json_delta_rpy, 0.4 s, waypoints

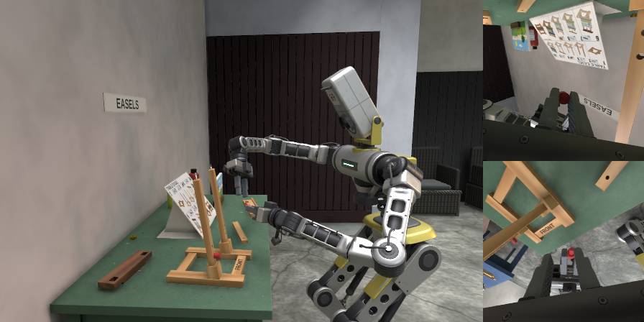R 523 -56 900, 3 52 -85, -72 -58 -38, 30. L 498 -7 852, 46 -89 1, 86 45 24, 14. Base. Camera 750 1114 1198, -19 -97 -14, -98 19 -1

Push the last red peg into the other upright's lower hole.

{"right": {"position": {"x": 27.5, "y": 32.2, "z": 45.8}, "rotation": {"roll": -17.4, "pitch": -16.7, "yaw": 6.3}, "grip": 0.46}, "left": {"position": {"x": 13.0, "y": 25.9, "z": -12.6}, "rotation": {"roll": 12.4, "pitch": 14.5, "yaw": 2.2}, "grip": 0.00}, "base": {"forward": 0.1, "left": 0.0, "turn_left": 0.0}}
